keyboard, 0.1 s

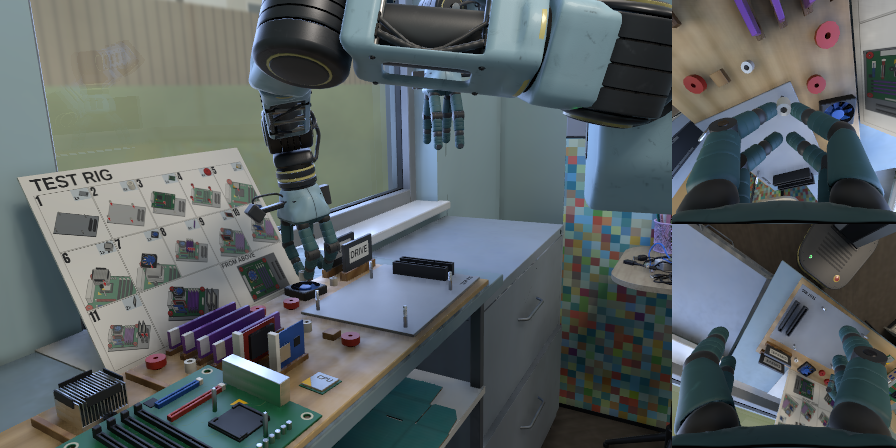R 192 76 1012, 0 100 0, -2 0 -100, 112, tips 19 -66 131, 19 66 131, -19 66 131, -19 -66 131. L -48 253 833, 11 99 7, -52 0 85, 10, tips 19 13 131, 19 -13 131, -19 -9 129, -19 10 129. Base. Camera 342, -1 22 98, 100 5 0

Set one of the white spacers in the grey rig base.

L> d2 f1 w1 x10
